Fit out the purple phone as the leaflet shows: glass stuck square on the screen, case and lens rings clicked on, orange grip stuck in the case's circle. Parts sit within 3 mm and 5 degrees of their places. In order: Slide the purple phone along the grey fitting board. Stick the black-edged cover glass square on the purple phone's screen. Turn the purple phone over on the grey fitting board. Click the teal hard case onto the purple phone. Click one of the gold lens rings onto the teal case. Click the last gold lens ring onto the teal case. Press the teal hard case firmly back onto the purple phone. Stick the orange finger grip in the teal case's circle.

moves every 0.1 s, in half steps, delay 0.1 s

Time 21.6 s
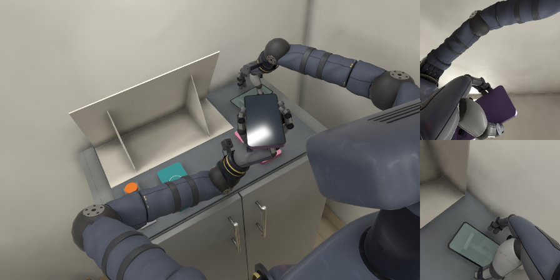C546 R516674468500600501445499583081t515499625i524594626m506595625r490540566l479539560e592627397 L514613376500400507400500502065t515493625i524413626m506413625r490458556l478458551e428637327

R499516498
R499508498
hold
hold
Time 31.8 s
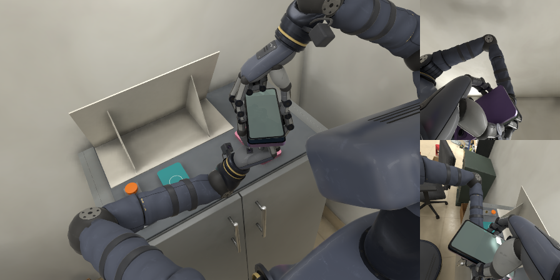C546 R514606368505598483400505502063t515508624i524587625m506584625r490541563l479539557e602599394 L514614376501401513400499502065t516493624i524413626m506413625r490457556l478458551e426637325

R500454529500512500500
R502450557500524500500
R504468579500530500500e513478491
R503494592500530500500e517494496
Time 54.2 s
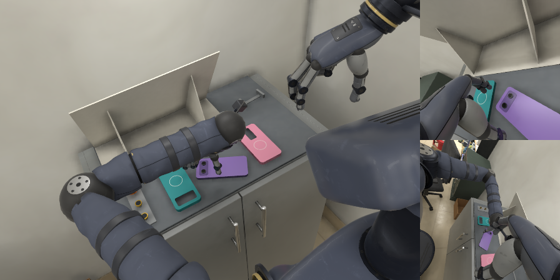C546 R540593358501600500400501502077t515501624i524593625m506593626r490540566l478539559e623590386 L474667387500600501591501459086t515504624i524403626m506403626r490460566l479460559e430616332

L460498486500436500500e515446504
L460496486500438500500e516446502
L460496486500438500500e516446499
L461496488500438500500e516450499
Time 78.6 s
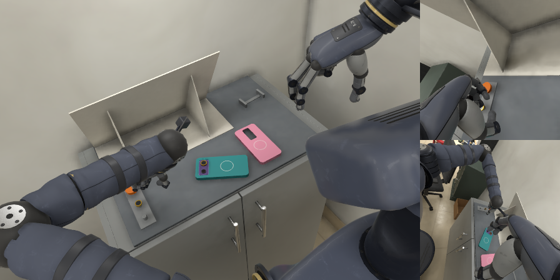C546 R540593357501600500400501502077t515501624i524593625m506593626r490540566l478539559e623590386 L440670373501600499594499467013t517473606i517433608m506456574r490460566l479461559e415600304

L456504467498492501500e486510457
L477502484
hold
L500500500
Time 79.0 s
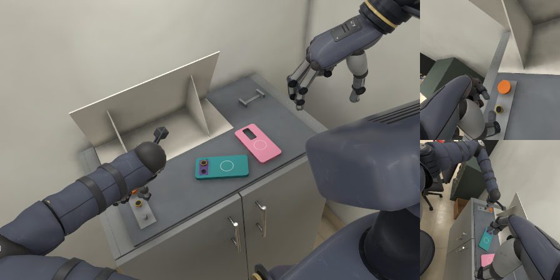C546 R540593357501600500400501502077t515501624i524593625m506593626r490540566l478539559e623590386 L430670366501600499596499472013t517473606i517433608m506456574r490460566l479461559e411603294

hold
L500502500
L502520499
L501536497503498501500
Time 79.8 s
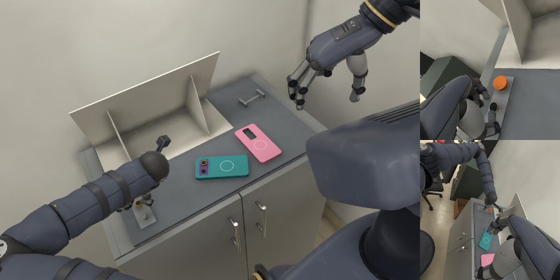C546 R540593358501600500400501502077t515501624i524593625m506593626r490540566l478539559e623590386 L430678366500600500596500473013t517473606i517433608m506456574r490460566l479461559e411606295

L500506500
hold
hold
Lt500496500i501505500
Lt500495500
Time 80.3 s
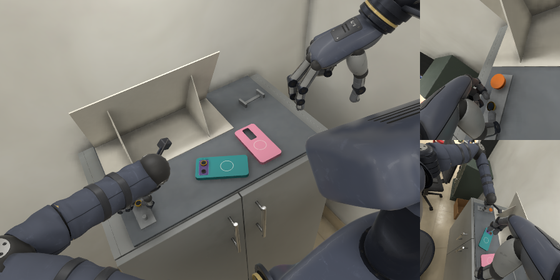C546 R540593358501600500400501502077t515501624i524593625m506593626r490540566l478539559e623590386 L430679366500600500596500473013t517473606i517433608m506456574r490460566l479461559e411606296

Li501505500
Li500505500
Lt500498500i500504500
Lt500502500i500501499
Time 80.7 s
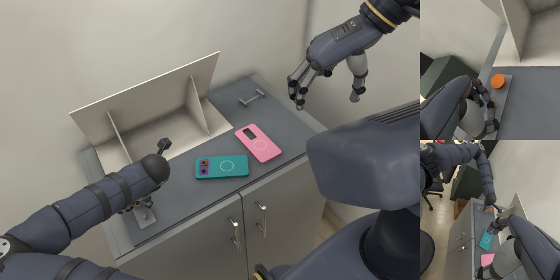C546 R540593358501600500400501502077t515501624i524593625m506593626r490540566l478539559e623590386 L430679366500600500596500473006t517469607i518439608m506456574r490460566l479461559e411606296

Lt500499499i500503498m500500498r500499499l500500499
Lt500499498m500500497r500500497l501500497
Lt501497499i501504499m500500497
Lm500500497r500500497
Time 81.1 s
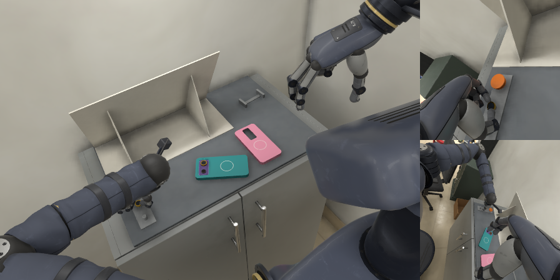C546 R540593358501600500400501502077t515501624i524593625m506593626r490540566l478539559e623590386 L430679366500600500596500473006t517469606i518440608m506456572r490460564l479461558e411606296

Lm500500497r500500497l500500498
Lt500498498m500500497
hold
L500500500m500500498r500499499l500499499
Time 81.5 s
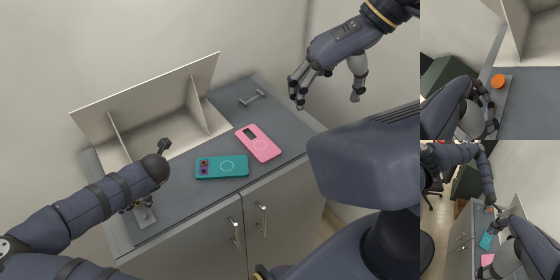C546 R540593357501600500400501502077t515501624i524593625m506593626r490540566l478539559e623590386 L430679366500600500596500473006t518469607i519440608m506456568r490460561l479461555e411606296

L500494500
L500488500
L500480500r500499499l500499499
L507474503500502500500
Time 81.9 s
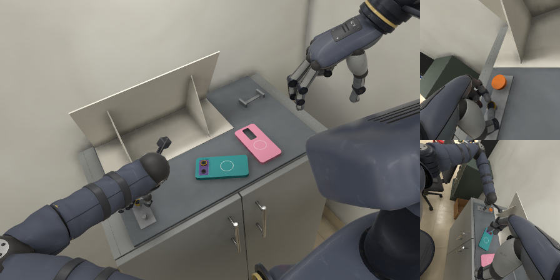C546 R540593358501600500400501502077t515501624i524593625m506593626r490540566l478539559e623590386 L430678366500600500596500473006t518469606i518440608m507456567r490459560l478460554e411606295

L538472521500506500500e513478530
L572474539500512500500e528468563
L588484549500514500500
L592492552500516500500
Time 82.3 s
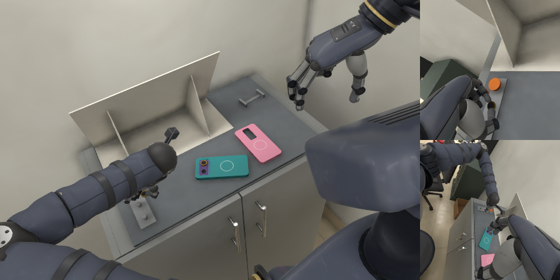C546 R540593357501600501400501502077t515501624i524593625m506593626r490540566l478539559e623590386 L438672370500600500595500468006t518469606i518440608m507456566r490459559l478459553e414602302

L591500550500516500500
L591504550500514500500e550492582
L591510550500514500500e555494579
L587516548500514500500e555504572
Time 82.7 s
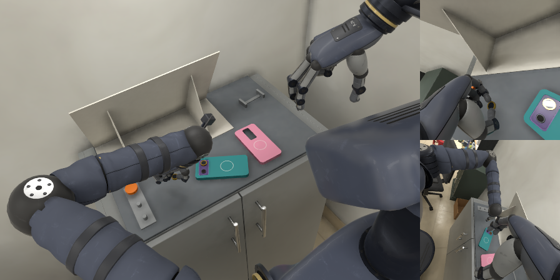C546 R540593357501600501400501502077t515501624i524593625m506593626r490540566l478539559e623590386 L458672382499600500591500458006t518469606i518440609m507456566r490459559l478459553e424599320

L568520537502512499500e542510552
L544522523502510499500
L519514511
hold
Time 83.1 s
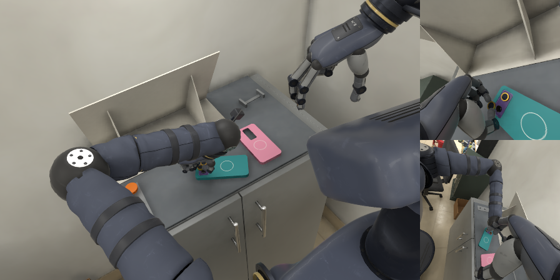C546 R541593358501600500400501502077t515501624i524593625m506593626r490540566l478539559e623590386 L473676390499600500586500449006t518469606i518440609m507456566r490459559l478459553e434601333

L500500500
hold
hold
L501504497
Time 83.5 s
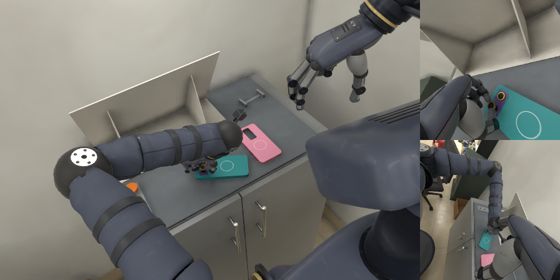C546 R540593357501600500400501502077t515501624i524593625m506593626r490540566l478539559e623590386 L474677391500600500586500449006t518469606i518440609m507456566r490459559l478459553e434602333

L499508496
L501510497
L500510500
L500508500
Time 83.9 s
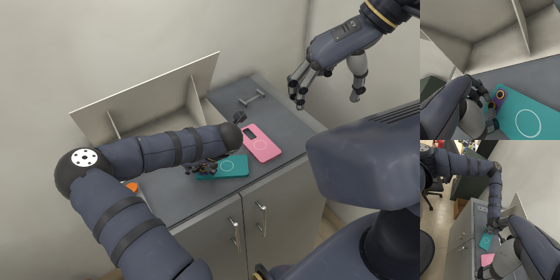C546 R540593357501600500400501502077t515501624i524593625m506593626r490540566l478539559e623590386 L474678390500600500586500449006t518469606i518440609m507456566r490459559l478459553e434602333

L500506500t499499499i500505497
hold
hold
hold
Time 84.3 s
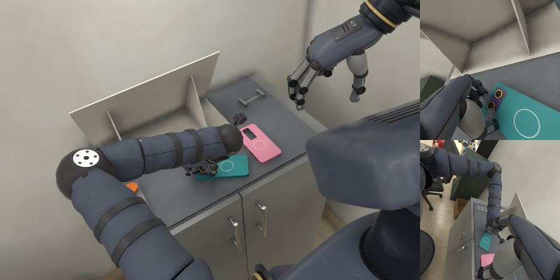C546 R540593358501600500400501502077t515501624i524593625m506593626r490540566l478539559e623590386 L474680390500600500586500449006t518469607i518440608m507456566r490459559l478459553e434603334

L502504499t500496498i501507496m500500499r500499499
L502508499t500495498m500499498r500499498l500500499
L502512499i502508496m500499498l500500498
L500514500m500499498r499499498
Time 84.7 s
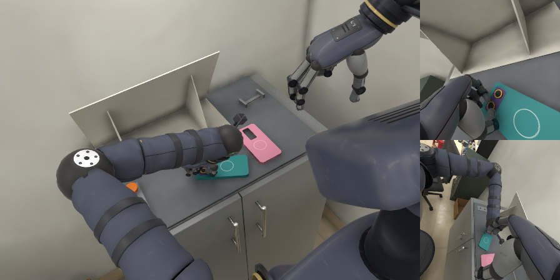C546 R540593357501600500400501502077t515501624i524593625m506593626r490540566l478539559e623590386 L474680390500600500586500449006t518469607i518440608m507456565r490458558l478459553e434604334

L500516500m500500498
L500516500
L500518500
hold
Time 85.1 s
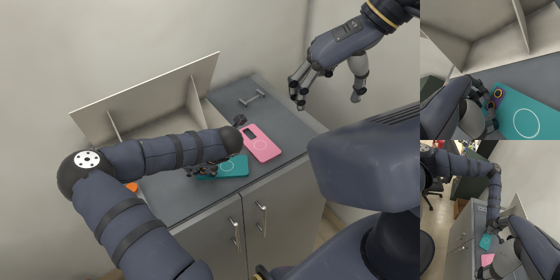C546 R540593357501600501400501502077t515501624i524593625m506593626r490540566l478539559e623590386 L474680390500600501586501449006t517468606i519440608m507455563r489457557l478459551e434604334

hold
hold
L500510500
L500506500t500497499i500506498
L500502500t500499499i500502499
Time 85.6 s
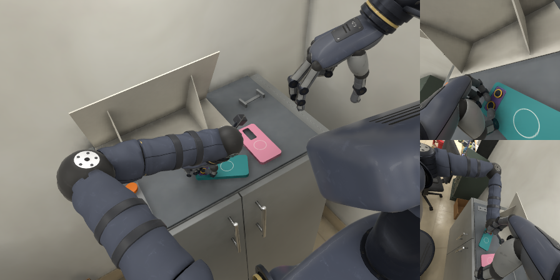C546 R540593357501600501400501502077t515501624i524593625m506593626r490540566l478539559e623590386 L474680390500600501586501449006t517468606i519440608m507455563r489457557l478459551e434604334

L500498500t500501500i500499500
L500488500t500503500i500498500
L506476501t500504500i500496500
L533484507i499495500m500501504r500502502l501501502
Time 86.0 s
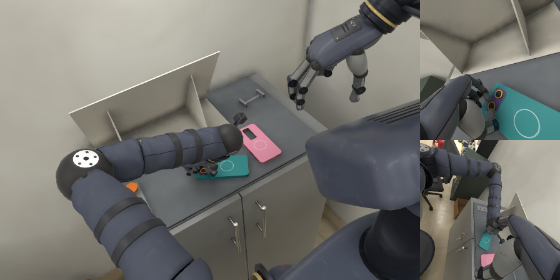C546 R540593358501600500400501502077t515501624i524593625m506593626r490540566l478539559e623590386 L474679390500600500586500449008t517470606i519438608m507455563r489457557l478459551e434604334

L560500515499500498500m500501506r500502504l500501503
L567510518m500500506r501503505e549506542
L555512514m500500506r500501506l501501505e544502533
L531510506m500500505r500500504
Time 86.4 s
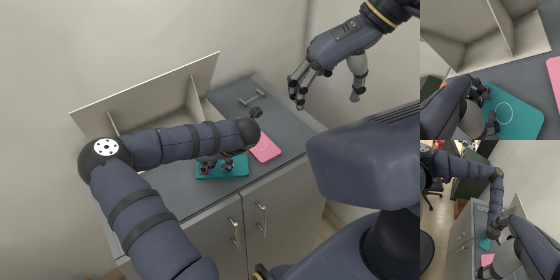C546 R540593358501600500400501502077t515501624i524593625m506593626r490540566l478539559e623590386 L486679393500600499586499449012t517472606i518434608m507456569r490460561l478460554e441604340

L507510500m500500504r500499503l501501504
L499506498r500500502l500500502
hold
hold
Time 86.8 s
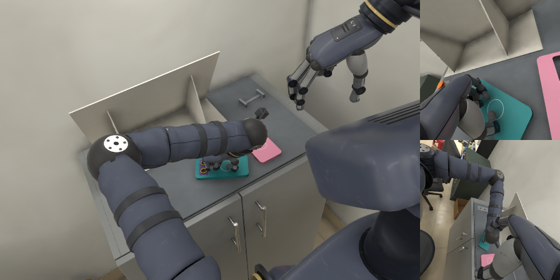C546 R540593357501600501400501502077t515501624i524593625m506593626r490540566l478539559e623590386 L488680394500600500586499449012t517472606i518434608m507456574r490460565l479461559e445605343

hold
L500502500
L500506500
L500512500
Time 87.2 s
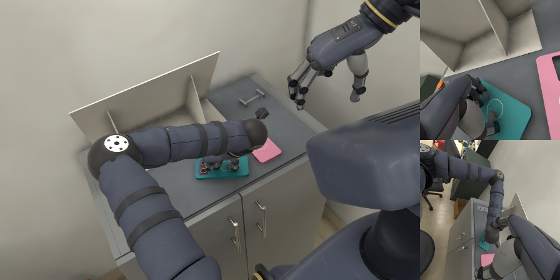C546 R540593357501600500400501502077t515501624i524593625m506593626r490540566l478539559e623590386 L488681394500600500586499449012t517472606i518434607m507456574r490460566l478461559e445605343

L500516500
L500520500
L500524500i499500502
L499528498i499500502
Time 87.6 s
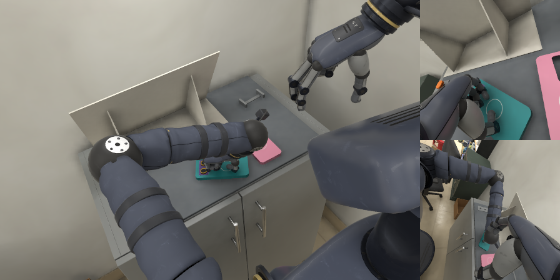C546 R541593357501600501400501502077t515501624i524593625m506593626r490540566l478539559e623590386 L489681394500600501586500449012t517472605i518434606m507456574r490460566l478461559e445606343

L499528498t501499501i500500501
L499530498t500497500i500502500m500500498r500500498l501500499
Lt501495500i501505500m500500497r500500497l501500497
L497532499t501495500m500500497
Lm500500497r500500497l501500497
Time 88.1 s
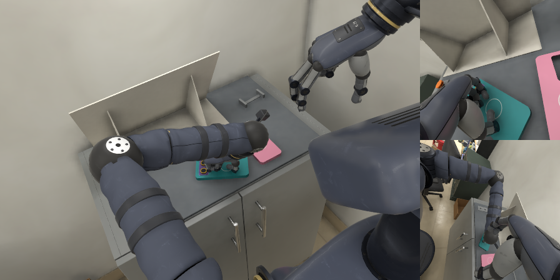C546 R541593357501600501400501502077t515501624i524593625m506593626r490540566l478539559e623590386 L489681394500600501586501449011t517471604i518433605m507456572r490460564l479461558e445606343

Lm500500497r500500497
Lm500500497l500500498
L502530499494502499500m500500497r500500497l500500498
hold
Lm500500497r500499497l500499498
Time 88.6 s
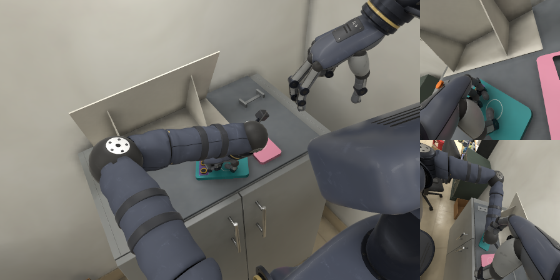C546 R541593357501600501400501502077t515501624i524593625m506593626r490540566l478539559e623590386 L488682394500600501586501449007t517468603i518435604m507456567r490460560l479461554e445606343

L502526499t501500502i500502502m500500497
L502514499t501501502m500499498
L502500499t500502503i499501503r500498500l500499500
L502486499t500503502m500500502r500499501l500499501
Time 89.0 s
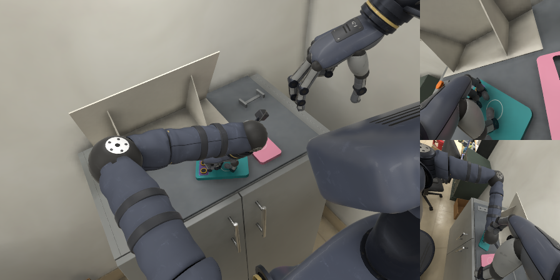C546 R540593357501600501400501502077t515501624i524593625m506593626r490540566l478539559e623590386 L488681394500600500586500449007t518467604i518436605m507455564r490459557l479460552e445606343

L498472497i500500501m500501503l500500501
L470456491500498500500t500503500i500498500m500501504r500500502l500500502
L440452485500496500500t500504501i500497501m500500506e458466458
L418464482499494498500t499509502i499492501m500500506r500501506l501502504
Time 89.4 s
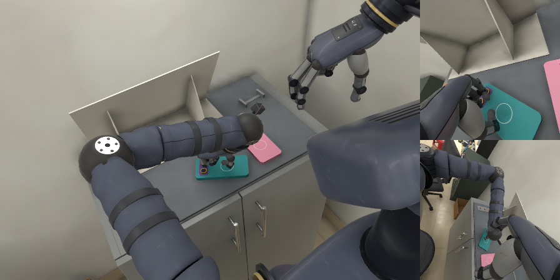C546 R541593358501600500400501502077t515501624i524593625m506593626r490540566l478539559e623590386 L484674393500600499586500450010t518471606i518435607m507456568r490458559l478459554e442603340

L410480481497494499500t499505501i499496501m500500506l501502504
L407488480498496501500t498509500i499491500r500501505
L409490479500496500500l500500502
L408494477500494500500t500505500e452498436
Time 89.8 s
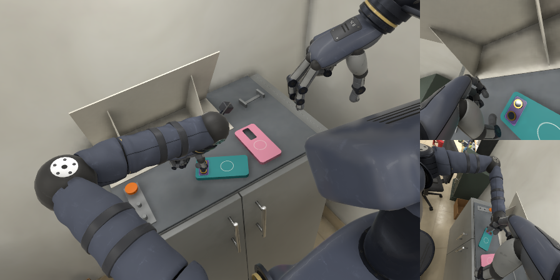C546 R540593358501600500400501502077t515501624i524593625m506593626r490540566l478539559e623590386 L464670388501600499588499453024t516480607i517426608m507456574r490460565l479461558e429600327

L408496477498494501500l500500501e458498437
L409496479498496501500l500500501e459504436
L406498478500496500500e464510435
L406500478500494500500e467512436
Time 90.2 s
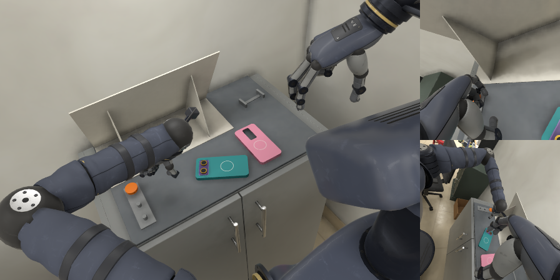C546 R540593358501600500400501502077t515501624i524593625m506593626r490540566l478539559e623590386 L444669383501600498590498456028t516483607i516423608m507456575r490460566l479461559e419600313

L411500478498494501500e473512441
L427500481e481510453
L446500488501498502500e487508466
L472500494501498502500
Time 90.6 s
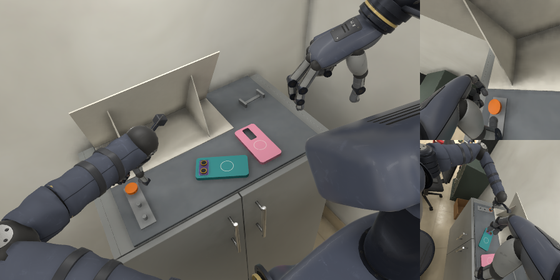C546 R540593357501600500400501502077t515501624i524593625m506593626r490540566l478539559e623590386 L426669379501600497591498459028t516483607i516423608m507456575r490460566l479461560e413603300

L492500498
hold
hold
L502520499503500501500
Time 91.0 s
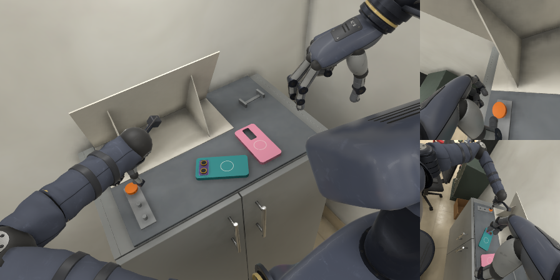C546 R540593358501600500400501502077t515501624i524593625m506593626r490540566l478539559e623590386 L424669379500600498592499460028t516483607i516423608m507456575r490460566l479461560e412603298

L501538497504500499500
L501538497
L500528500
L500520500
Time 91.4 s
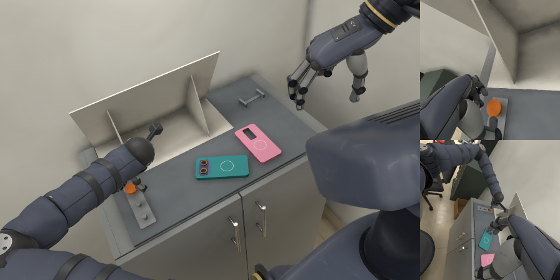C546 R540593357501600500400501502077t515501624i524593625m506593626r490540566l478539559e623590386 L424675378501600500592499460028t516483607i516423608m507456575r490460566l479461560e412606298

L500514500
hold
hold
Lt500495500i500504500
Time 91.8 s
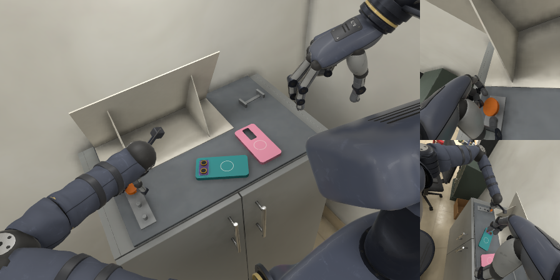C546 R540593358501600500400501502077t515501624i524593625m506593626r490540566l478539559e623590386 L424678378501600499592499460028t516483607i516423608m507456575r490460566l479461560e412607298

Lt501490500i501509500
Lt500497499i500503499m500500499r500500499l500500499
Li500502500m499500500r499500500l501500500
Lt499504500i500501500
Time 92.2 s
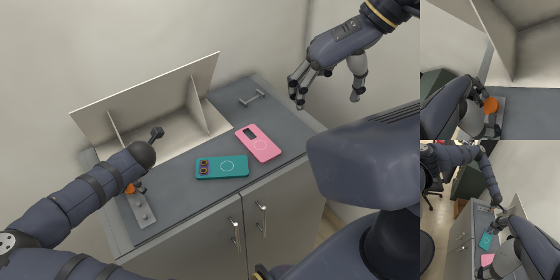C546 R540593358501600500400501502077t515501624i524593625m506593626r490540566l478539559e623590386 L424678378501600500592499460020t517477607i517429607m507456574r490460565l478461559e412607298

Lt500500499i501504499m500500498r500500499l500500499
Lt500499500m500500497r500500497l500500497
Lt501495500i500504500m500500501r500500501l500500501
Lt501498501i500500501m500500502
